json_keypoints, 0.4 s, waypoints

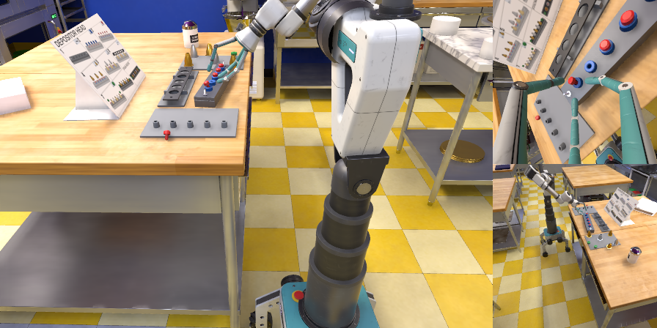R 346 -574 995, 69 1 -73, -72 5 -69, 50, tips 0 -31 200, 27 16 200, -27 16 199. Base. Camera 280 666 1438, -2 -83 -56, -100 4 -2
{"arm": {"points": [263.0, -574.5, 1082.1, 370.9, -575.4, 1019.0, 320.4, -572.1, 971.1], "thumb": [0.0, -31.4, 199.6], "index": [26.8, 15.7, 199.5], "middle": [-27.1, 15.6, 199.3]}, "base": [0.0, 0.0, 0.000]}

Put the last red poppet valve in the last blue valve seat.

{"arm": {"points": [345.0, -571.3, 1115.0, 406.6, -574.2, 1006.4, 339.1, -568.3, 990.3], "thumb": [0.0, -31.2, 199.5], "index": [26.8, 15.9, 199.4], "middle": [-27.5, 15.7, 199.4]}, "base": [0.1, 0.0, 0.000]}
